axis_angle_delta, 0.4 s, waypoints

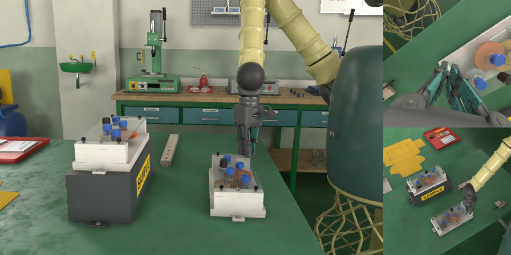R 497 34 941, 0 1 -100, 84 54 0, 8. Base. Camera 761 1029 1271, -9 -97 -25, -100 8 2

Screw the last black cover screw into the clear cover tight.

position: 0.1 0.0 0.1; rotation: -0.06 -0.01 -1.00 8.5; gripper: 2.3
base: 0.0 0.0 0.0
